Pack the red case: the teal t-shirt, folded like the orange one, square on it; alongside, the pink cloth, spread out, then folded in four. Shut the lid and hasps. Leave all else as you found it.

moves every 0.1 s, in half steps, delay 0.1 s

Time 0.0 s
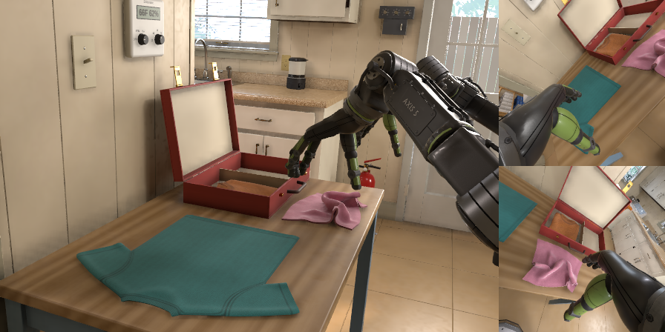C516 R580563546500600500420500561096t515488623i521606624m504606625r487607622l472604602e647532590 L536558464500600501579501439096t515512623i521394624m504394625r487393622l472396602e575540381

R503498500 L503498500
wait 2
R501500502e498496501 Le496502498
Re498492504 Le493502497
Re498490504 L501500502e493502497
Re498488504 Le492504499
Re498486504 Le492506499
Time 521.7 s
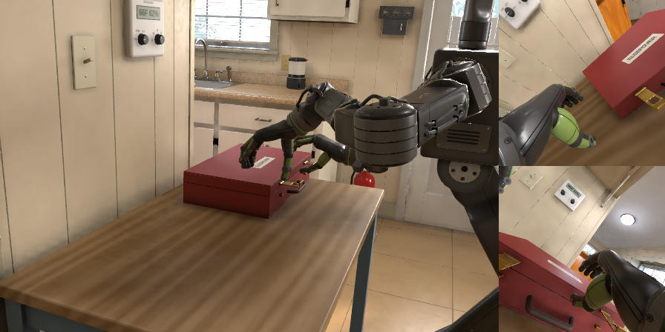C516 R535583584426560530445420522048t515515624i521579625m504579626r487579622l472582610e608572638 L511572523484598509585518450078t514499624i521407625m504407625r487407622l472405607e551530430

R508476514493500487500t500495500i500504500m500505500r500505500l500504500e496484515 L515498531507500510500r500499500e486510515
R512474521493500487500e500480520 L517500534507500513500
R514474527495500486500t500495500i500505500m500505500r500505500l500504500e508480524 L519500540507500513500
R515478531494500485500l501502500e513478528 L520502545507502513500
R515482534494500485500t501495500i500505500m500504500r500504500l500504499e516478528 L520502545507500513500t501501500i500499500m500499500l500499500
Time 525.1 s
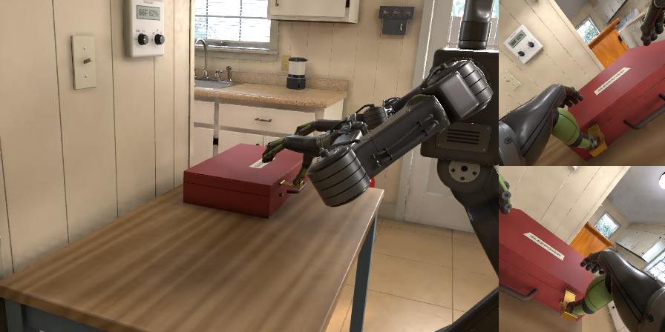C516 R545581605452586519421449532079t515500624i521594626m503594626r487594622l473593608e623558657 L523581555455585526574552456079t515500624i521406625m504406625r487406622l473406607e540556457

R506516498502500506500 L505516496502500506500
R506518498502500506500 L505518496502500506500
R502518499502500506500 L503518500504500505500t499503499
R500518500502500506500t500498500 L500518500504500505500
R497516500502500506500 L500518500504500505500t499506499
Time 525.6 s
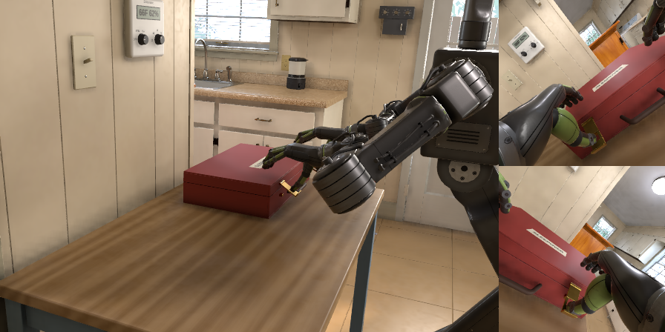C516 R545586605448583521424444531078t515501624i521594626m503594626r487594622l473593608e625560656 L523586555451582528571557458075t515496625i521406625m504406625r487406622l473406607e543559456

R496514501504500505500t500498500 L497516500504500505500t500508499
R494512502504500505500 L496516501502500503500t500510499
R492510503t500498500 L494514502501500504500t501511499
R492510503500500503500t500498500 L494514502t500513499
R492508503 L494514502t500514499
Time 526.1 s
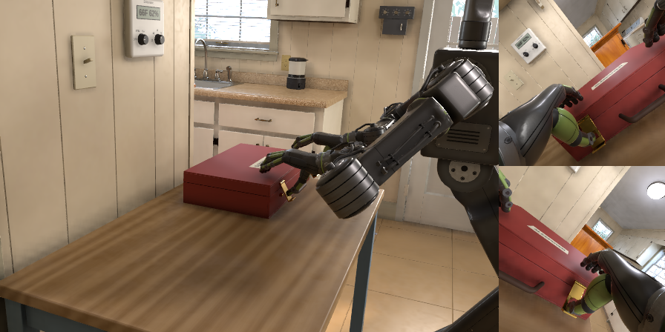C516 R543590606445580523426440530080t515499624i521594626m503594626r487594622l473593608e626562655 L521589556447579530568561460072t515493624i521406625m504406625r487406622l473406607e544561456

R492506503 L494512502t501516498
R494504502 L496512501t501518498
Lt501519497
Lt501520497
Lt501521497
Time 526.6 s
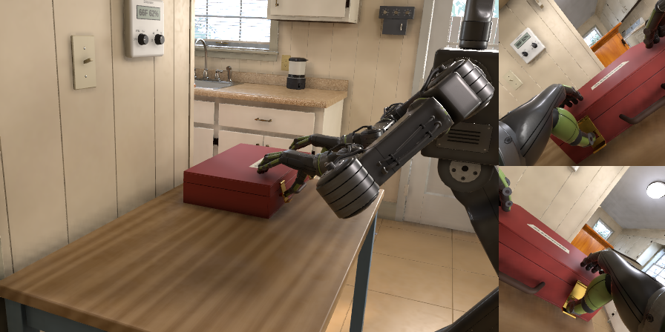C516 R541591607444580523426440530079t515500625i521594626m503594626r487594622l473593608e626563655 L520590556447579530568561460073t515494624i521406625m504406625r487406622l473406607e544561456

R500500500501500502500 Lt501522497
hold
Lt502522496
hold
Rt500498499 L498502501t501507498i500501500r500501500l499500500
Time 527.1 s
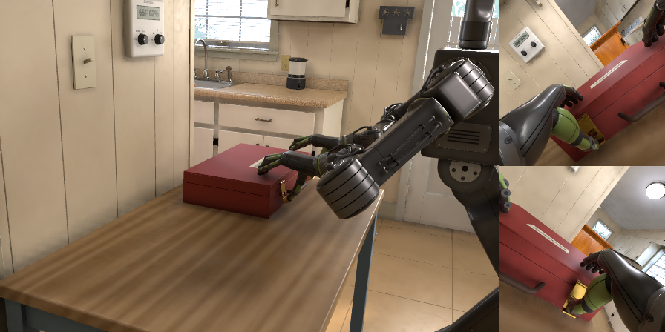C516 R541591607444579523427439530079t515500625i521594626m503594626r487594622l473593608e626563655 L520591556447580530568561459091t516511623i521405625m504405625r487406622l473406607e544561456

L498496501t499485504i500506501m500503501r500506500l500504502
L496492501t499482504
R502498499499500498500 L496490501
R502498499 L497490502t500493501m500501500
Rt500498500 L498490501t500497500m500502500r500501500l500501500
